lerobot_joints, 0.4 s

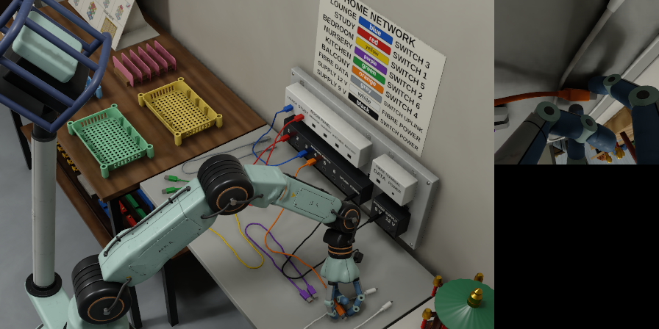R joints 15 36 83 -30 62 105, 470 -259 13, -26 -44 -86, -15 -86 49, 33, tips 0 29 102, 22 10 146, -19 10 147. Torso joints 114. Base. Camera -269 -919 1465, 40 59 -70, 83 -56 1
{"j1.pos": 15.1, "j2.pos": 35.6, "j3.pos": 83.1, "j4.pos": -30.1, "j5.pos": 62.1, "j6.pos": 105.1, "grip.pos": 23, "thumb_x.pos": 0.0, "thumb_y.pos": 28.5, "thumb_z.pos": 102.3, "index_x.pos": 21.8, "index_y.pos": 10.4, "index_z.pos": 145.9, "middle_x.pos": -18.6, "middle_y.pos": 9.9, "middle_z.pos": 146.7, "t1.pos": 114.0, "forward.pos": 0.0, "left.pos": 0.0, "turn_left.pos": 0.0}

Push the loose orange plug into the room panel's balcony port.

{"j1.pos": 14.7, "j2.pos": 37.1, "j3.pos": 81.2, "j4.pos": -28.8, "j5.pos": 64.1, "j6.pos": 104.2, "grip.pos": 18, "thumb_x.pos": 0.0, "thumb_y.pos": 28.4, "thumb_z.pos": 102.4, "index_x.pos": 12.2, "index_y.pos": -4.3, "index_z.pos": 146.0, "middle_x.pos": -18.8, "middle_y.pos": 10.1, "middle_z.pos": 147.1, "t1.pos": 113.7, "forward.pos": 0.0, "left.pos": 0.1, "turn_left.pos": 0.0}
